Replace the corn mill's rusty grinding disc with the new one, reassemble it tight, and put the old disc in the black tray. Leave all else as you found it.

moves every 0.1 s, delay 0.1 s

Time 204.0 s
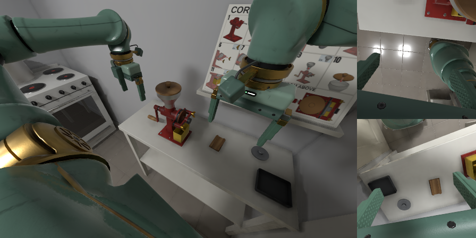C544 R536556298499600500421500562110e589501248 L456569357500600499579499438110e398515313 E538544

hold
B500504500
B500512500
B500522500
R497500502 L497501502 B500529500
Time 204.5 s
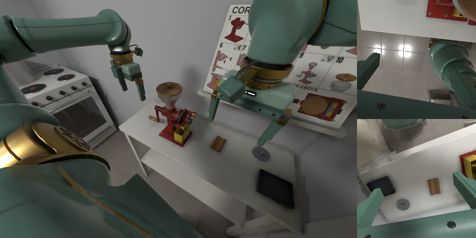C544 R536556298499600500421499562110e588501249 L456568357500600500579500438110e397515314 E538544

B500530500
B500524500
B500514499
hold
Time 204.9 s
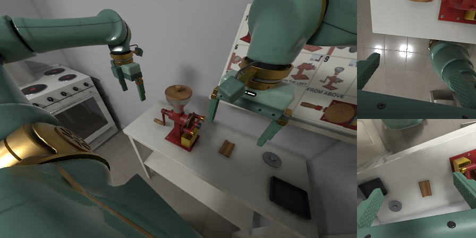C544 R537556298500600499421500562110e590501248 L456569357501600499579499438110e399515313 E538544

hold
hold
hold
hold
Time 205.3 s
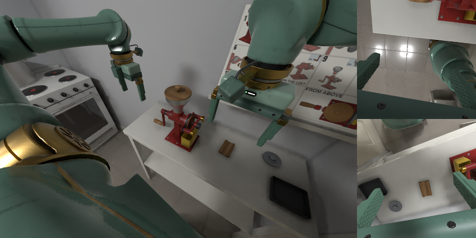C544 R536556298499600500421500562110e589501248 L456569357500600499579499438110e398515313 E538544

hold
hold
hold
hold
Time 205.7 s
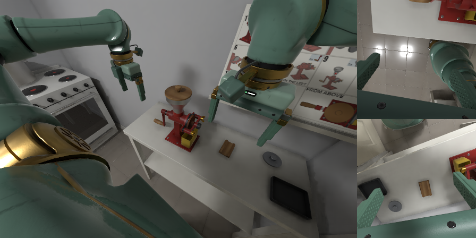C544 R536556298499600500421500562110e589501248 L456569357500600499579499438110e398515313 E538544

hold
hold
R501500498 B500501500
R502500498 B500502500
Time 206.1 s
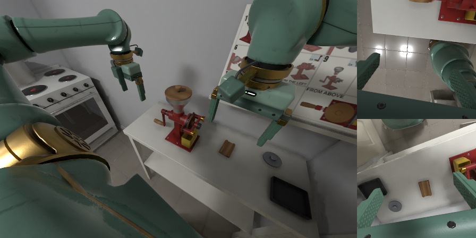C544 R537556297499600500421500562110e589501248 L456569357500600499579499438110e398515313 E538544

R502499498 B500503501
R503499497 B500504501
R504499496 B501504501
R505500496 B501505501
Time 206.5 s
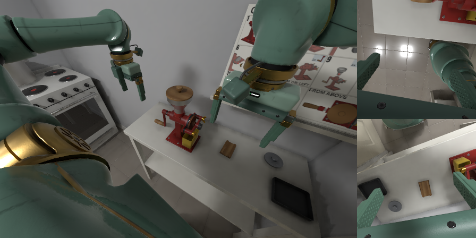C544 R538556296499600500421500562110e591501247 L456569357500600499579499438110e398515313 E538544

R506500495 B500506502
R506500494500501500500 B500507502
R505499493 B501508502
R507499493 B501509502
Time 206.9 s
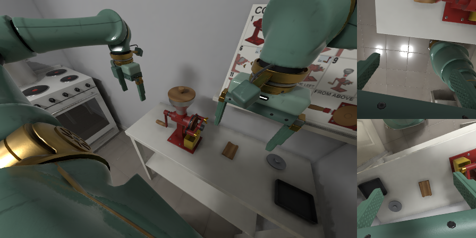C544 R541556294499600500422500563110e594501245 L456569357500600499579499438110e398515314 E538544

R509500493 B501509502
R509500492 B501510502
R509500491500501500500 B501511502
R509499491 B500512503
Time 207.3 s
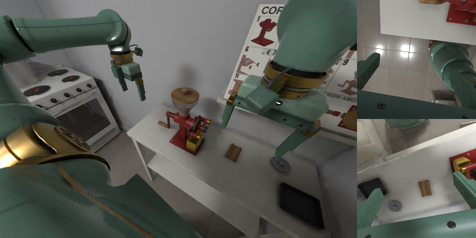C544 R544556291499600500422499563110e597501242 L456569357500600499579499438110e398515313 E538544

R510499491 B500512503
R510499490 B501513503
R512500489499501500500 B501514503
R512500489 B501514503
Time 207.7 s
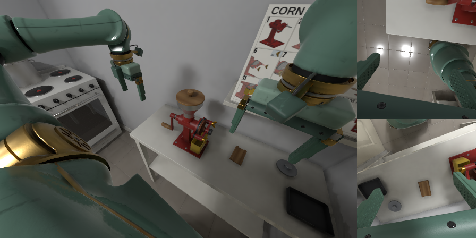C544 R548556287499600500423499563110e601501238 L456569357500600499579499438110e398515313 E538544

R511500489 B501514504
R512499488500501500500 B501515504
R513499487 B501516504
R513500487 B502516504
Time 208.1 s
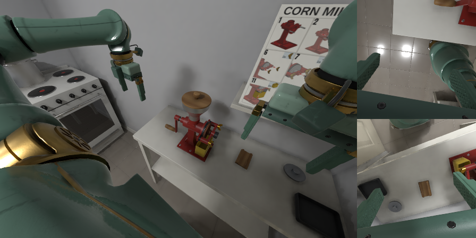C544 R554556282499600500424499565110e606501232 L456569357500600499579499438110e398515313 E538544

R513500487 B502516504
R514500487500501500500 B501517503
R514499486 B501517503
R514499486500501499500 B501517504
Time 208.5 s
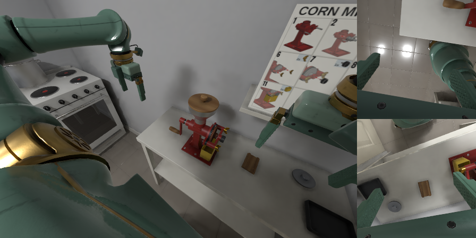C544 R560556276499600500424499565110e611502225 L456569357500600499579499438110e398515313 E538544

R514499487 B501517505
R514500487499501500500 B501518504
R514500486 B501518504
R514500485500501500500 B502517504
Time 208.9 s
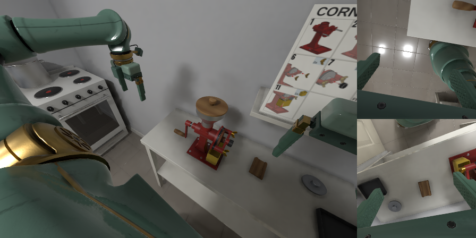C544 R566556271499600500425500566110e615503217 L456569357500600499579499438110e398515313 E538544

R514499485 B502517504
R515500486500501500500 B501518504
R514500486 B501518504
R513499486499501499500 B501517504
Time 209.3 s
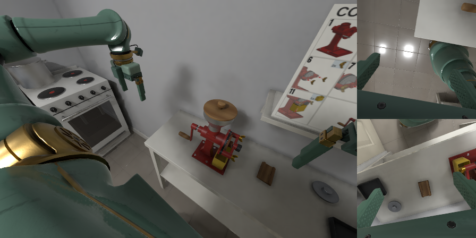C544 R572556265499600500426499567110e618504210 L456569357500600499579499438110e398515313 E538544

R514499486 B501517504
R514500486500501500500 B501517504
R513500487 B501517504
R513499487500501500500 B501516504
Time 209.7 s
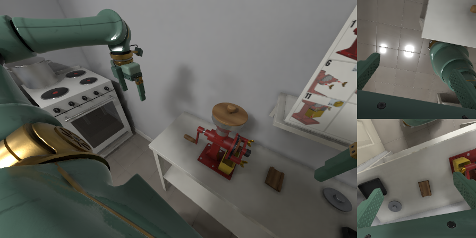C544 R578556259499600500427499568110e621506200 L456569357500600499579499438110e398515313 E538544

R512499487 B501516504
R512500486 B502515504
R512500487499501500500 B502515503
R512500488 B501515503
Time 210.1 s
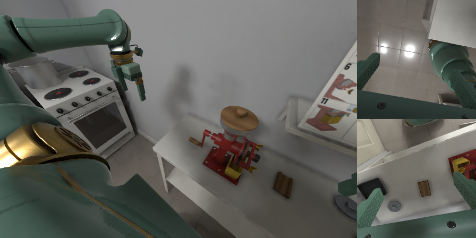C544 R584556253499600500427499569110e622508193 L456569357500600499579499438110e398515313 E538544

R511499489 B501514503
R509499489500501499500 B501513503
R510500489 B501513503
R510500489 B501512503
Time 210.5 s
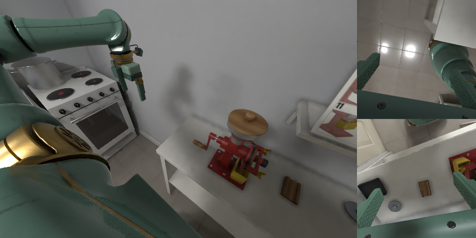C544 R588556249499600500428500570110e623510186 L456569357500600499579499438110e398515314 E538544

R509499490 B501511503
R508499491 B500511503
R507500491500501500500 B500510502
R506500492 B501509502
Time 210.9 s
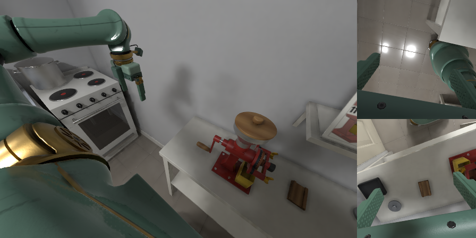C544 R592556245499600500429500570110e623512181 L456569357500600499579499438110e398515313 E538544

R507500493 B501509502
R507500494 B501508502
R505499494 B500507502
R504499494 B500506502
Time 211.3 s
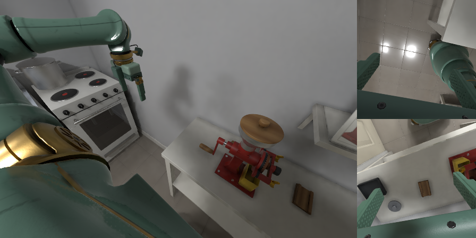C544 R594556242499600500429499570110e623514177 L456569357500600499579499438110e398515313 E538544

R503500494 B500505501
R504500496500501500500 B501504501
R503500497 B501504501
R502500498
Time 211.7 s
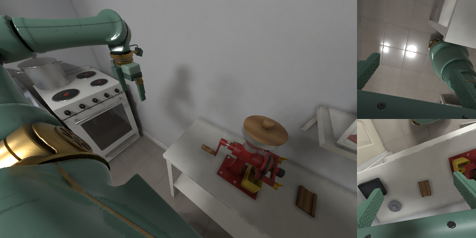C544 R596556241499600500429499571110e623514175 L456569357500600499579499438110e398515313 E538544

B500502500
hold
hold
hold
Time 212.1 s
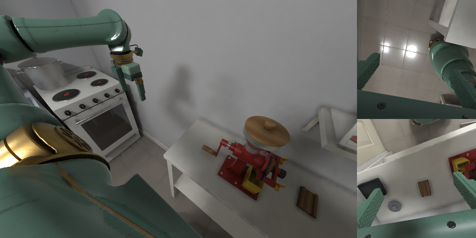C544 R596556240499600500429499571110e623515174 L456569357500600499579499438110e398515313 E538544

hold
E488499
E465495
E432491
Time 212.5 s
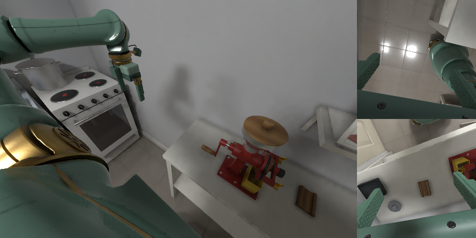C544 R595556244499600500426499567110e625515180 L450569355500600499581499442110e394515308 E536544

E400487
E373484
E355481
E348480
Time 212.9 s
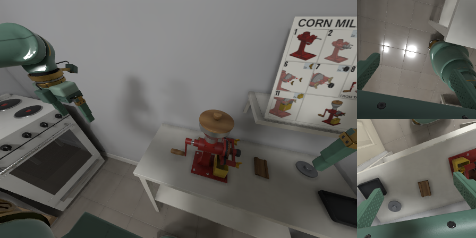C540 R577557285499600500403499525110e634516242 L397570315501600500599499487110e369517248 E508540

E352481
E367483
E392486
E426490
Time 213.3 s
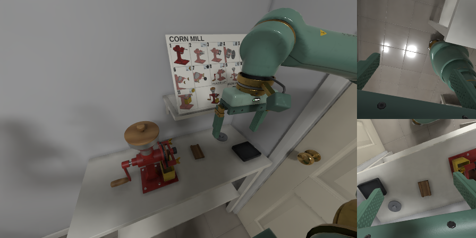C536 R533559317500600499406499467110e603518312 L367572240501600500590499545110e381519169 E474535

hold
hold
hold
hold
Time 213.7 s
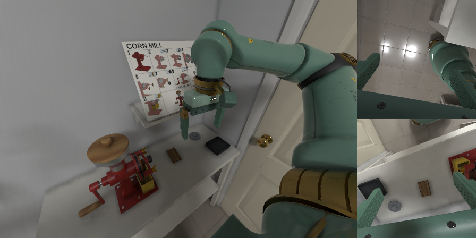C534 R520559320500600499411499454110e591518325 L366572221501600500583499556110e391519153 E466534

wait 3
R500501500 L500501500
R500506500e499510503 L500506500e505491502
R500512500e498520506 L500512500e508488504
R500519501e497527507 L500518500e508494505
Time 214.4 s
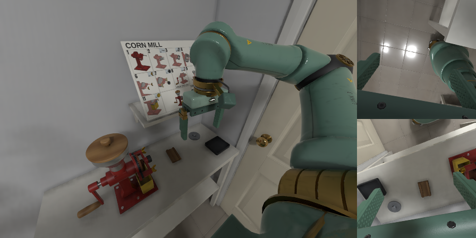C534 R520560319500600499411500454110e590520327 L367573220501600500582499557110e393514153 E466534

R500524501e498529507 L500523501e506501506
R500524500e498528506 L500524500500500500500e505505506
R500521500e498525505 L500521500e504508505
R500519500499500500500e498524505 L500519500e504510504
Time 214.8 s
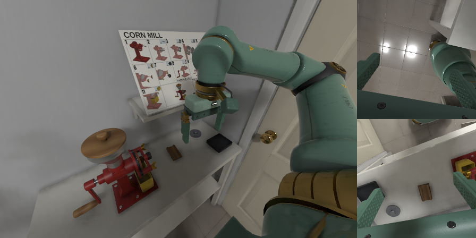C534 R521562318500600500411500454110e591522327 L368575219501600500582500557110e396508153 E466534

R500520500e498525505 L500519500e504512504
R500520500e497526506 L500520500e504513504
R500520500e497526506 L500520500e503513504
R500520499e498524505 L500521499e503513504
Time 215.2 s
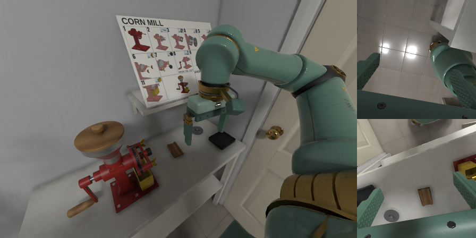C534 R523561315500600499411499454110e592526327 L370574216501600500582499557110e400504152 E466534

R500520499e498523505 L501520499e503513504
R501519500e498523505 L501519499e503513504
R501518500e498523505 L500517500e504512504
R500519499e497524506 L500518500e504513505
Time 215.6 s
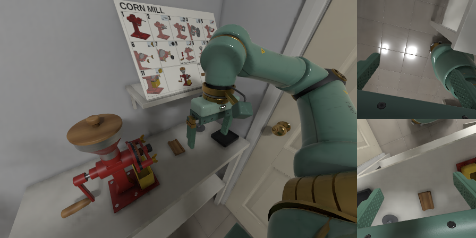C534 R525561312500600499411499454110e593527326 L372574213501600500582500557110e403501150 E466534

R500520499e496525507 L501519499e505513505
R501517499e496525506 L501517499e506512504
R501512499e496521506 L501512499e508509504
R501505499501500500500e497512504 Le506502504
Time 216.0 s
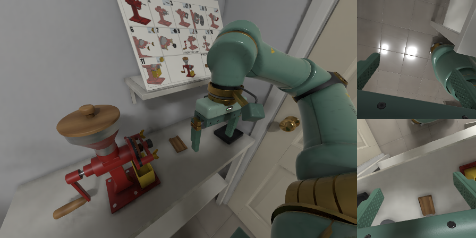C534 R527560309500600499411499454110e594527325 L374573210501600500582499557110e407497149 E466534

hold
hold
hold
hold
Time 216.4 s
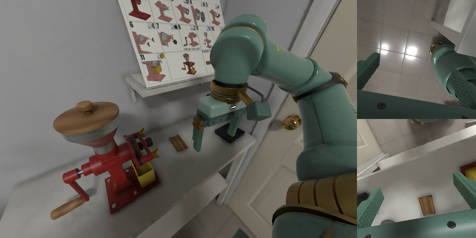C534 R528559308500600500411500454110e594528326 L374572209501600500582499557110e409495149 E466534

L500500500
R500501498498501500500
R499503496494503500500
R498507492488507500500
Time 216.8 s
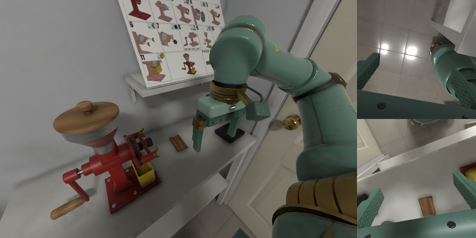C534 R528559308500600496410498456110e594529326 L374572209501600500582499557110e409495149 E466534

R497511488481513499500e503509500
R494512484475518497500e505509500
R491511480468523496500e505513499
R487508479463529494500e506519499
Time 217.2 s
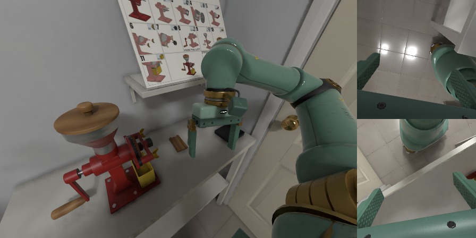C534 R525564301498592461402490482110e595534326 L374572209501600500582499557110e409496149 E466534

R482504482458535491500e508519497
R478500488455539487500e510516495
R474498498453542484500
R472499511452543481500
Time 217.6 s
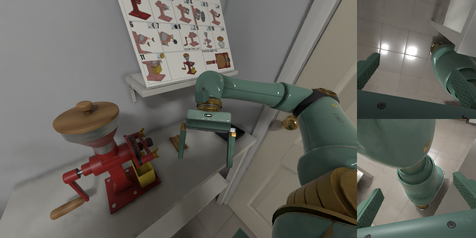C534 R516564296477553419408516537110e598541324 L374572209501600500582499557110e409495149 E466534

R472502524452542478500
R475508534455540477500
R480514539458536478500
R487518540463532481500
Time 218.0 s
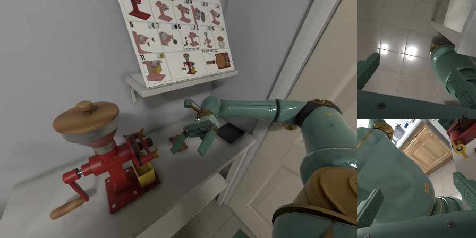C534 R506567307443515419446567551110e601547322 L374572209501600500582499557110e409495149 E466534

R492520537469526484500
R497517529477519487500
R499512518486512492500
R500506508494506497500
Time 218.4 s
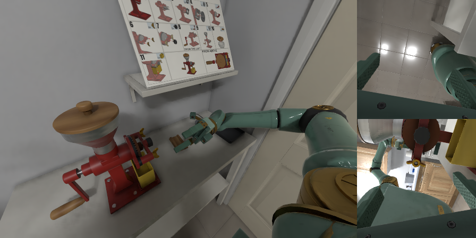C534 R503575322419500441479593529110e605550319 L374572209501600500582499557110e409495149 E466534

hold
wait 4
R500499499
hold
hold
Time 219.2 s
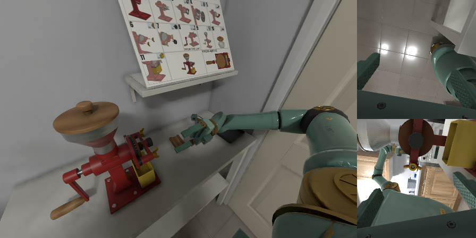C534 R503575323418500442480594528110e605550318 L374572209501600500582499557110e409495149 E466534

R492499493
R485499485500500500460
R484499475499501500460e498498502
R487498470499501499460
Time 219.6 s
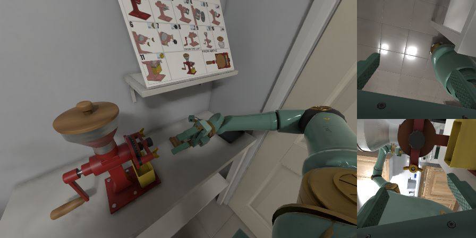C534 R499575318418500442480594528077e604550319 L374572209501600500582499557110e409495149 E466534

R486498474500501500460
R482499480500500500460
R481500485500500500470
R484500488
